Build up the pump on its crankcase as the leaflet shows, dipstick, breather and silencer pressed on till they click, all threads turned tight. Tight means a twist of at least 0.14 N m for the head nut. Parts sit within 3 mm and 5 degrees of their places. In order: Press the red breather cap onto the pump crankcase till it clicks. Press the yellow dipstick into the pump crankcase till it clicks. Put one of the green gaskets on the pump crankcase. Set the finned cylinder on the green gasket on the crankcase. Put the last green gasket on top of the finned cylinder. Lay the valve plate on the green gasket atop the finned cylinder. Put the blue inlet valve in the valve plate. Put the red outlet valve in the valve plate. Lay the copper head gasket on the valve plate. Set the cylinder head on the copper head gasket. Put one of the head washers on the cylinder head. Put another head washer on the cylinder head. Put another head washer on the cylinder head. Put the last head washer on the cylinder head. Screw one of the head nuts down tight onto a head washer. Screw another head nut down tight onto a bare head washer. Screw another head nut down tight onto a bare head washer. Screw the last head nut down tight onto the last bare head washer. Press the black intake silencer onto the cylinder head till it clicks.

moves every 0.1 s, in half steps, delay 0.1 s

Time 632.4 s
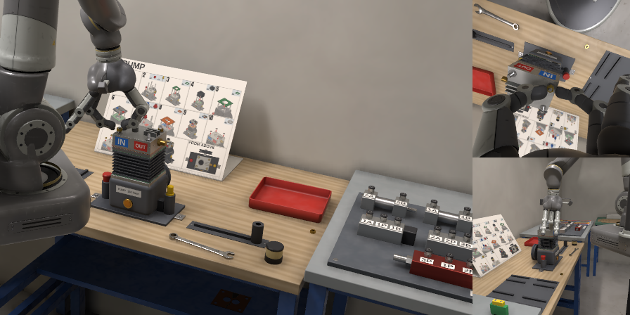C523 R443647634514599505401514492013t500481658i530621660m500517660r470622659e419518553

R500500500485404491500i500505496
R500500500487404493500i500502498r500505496
R500500498489424495500r500505496
R500498498494462497500r500502498
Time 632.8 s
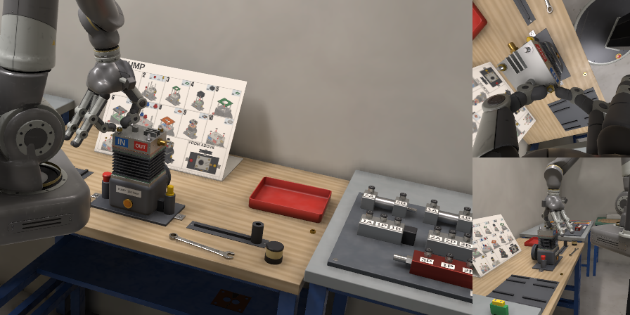C523 R443647634515599506432515428013t500481658i530624658m500517660r470624658e418518553

R500498500498490498500i500502498
R500500502r500501499
hold
hold
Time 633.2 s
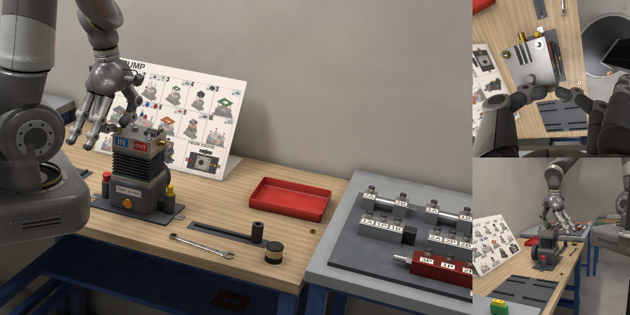C523 R443647634516599505440514421013t500481658i530623659m500517660r470623659e419518553

Rt500505500i500502498m500495500r500502498
hold
Rt500505500m500495500
Rt500499499m500495500
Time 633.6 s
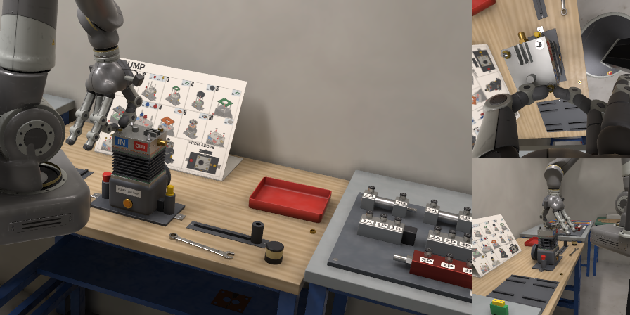C523 R443647634516599506440514422006t500484659i530622660m500513660r470622659e419518553

R500500498t500500498m500499499
Rt500503498i500501499m500496498r500501499
Rt500505497i500497502m500495496r500497503
Rt500506497i500493505m500493496r500493506
